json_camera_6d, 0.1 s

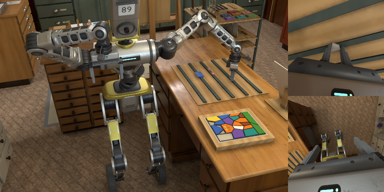R -156 -79 1213, 5 84 54, -98 16 -16, 110. L 565 -118 1809, 5 84 54, -28 53 -80, 28. Base. Camera 931, -5 -84 -54
{"right": {"position": [-0.156, -0.079, 1.213], "rotation": [0.216, 0.518, -0.828, -0.975, 0.157, -0.157], "gripper": 0.110}, "left": {"position": [0.565, -0.118, 1.809], "rotation": [0.959, 0.112, -0.259, -0.278, 0.532, -0.800], "gripper": 0.028}, "base": [0.000, 0.000, 0.000]}

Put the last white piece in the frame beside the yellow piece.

{"right": {"position": [-0.156, -0.079, 1.213], "rotation": [0.216, 0.517, -0.828, -0.975, 0.157, -0.157], "gripper": 0.110}, "left": {"position": [0.565, -0.125, 1.805], "rotation": [0.959, 0.112, -0.259, -0.278, 0.532, -0.800], "gripper": 0.025}, "base": [0.000, 0.000, 0.000]}
